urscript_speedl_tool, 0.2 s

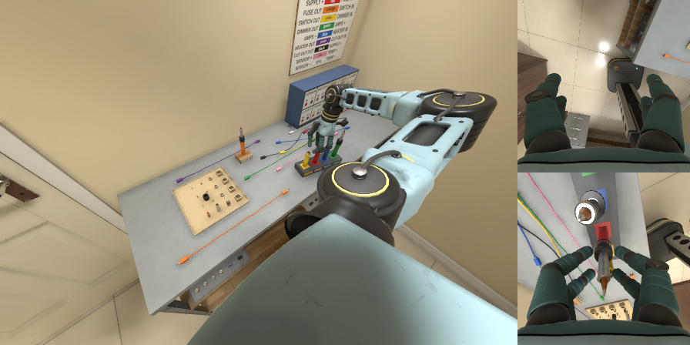R 243 486 554, -9 100 -3, 24 -1 -97, 28, tips 19 -22 131, 19 22 131, -19 20 130, -19 -20 130. L -433 292 -79, 0 100 0, 62 0 78, 112, tips 19 66 131, 19 -66 131, -19 -66 131, -19 66 131. Base. Head -52 50. Camera 619, 0 76 65, 100 0 0

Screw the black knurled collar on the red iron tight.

speedl(in_tool([0.004, 0.035, 0.000, -0.18, -0.03, -1.97]), a=5) # right
rq_move(190) # right
set_thumb([0.000, 0.000, 0.000]) # right
set_index([0.000, 0.000, 0.000]) # right
set_middle([0.000, 0.000, 0.000]) # right
set_ring([0.000, 0.000, 0.000]) # right
speedl(in_tool([0.000, 0.000, 0.000, 0.00, 0.00, 0.00]), a=5) # left
rq_move(0) # left
set_thumb([0.000, 0.000, 0.000]) # left
set_index([0.000, 0.000, 0.000]) # left
set_middle([0.000, 0.000, 0.000]) # left
set_ring([0.000, 0.000, 0.000]) # left
set_base([0.000, 0.000, 0.00])
set_head([0.00, 0.00])
